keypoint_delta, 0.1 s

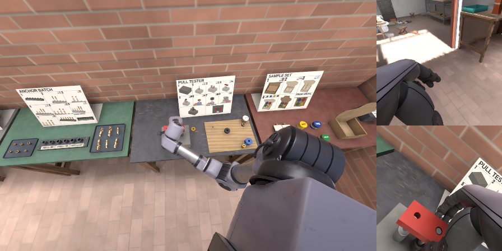R -91 778 373, -1 100 0, -10 0 99, 38, tips 15 21 124, 23 74 125, 5 74 125, -13 74 122, -33 69 109. L -229 767 -307, -49 86 15, 18 -7 98, 96, tips 15 12 123, 26 -105 124, 5 -106 125, -16 -106 122, -40 -102 103. Base. Head -59 63. Camera 1748, 0 89 45, 100 0 0

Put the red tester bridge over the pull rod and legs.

R500516500499500515502500487t504540484i498476493m500487496r500493498l500500500 L500500500 B500500500 E500500
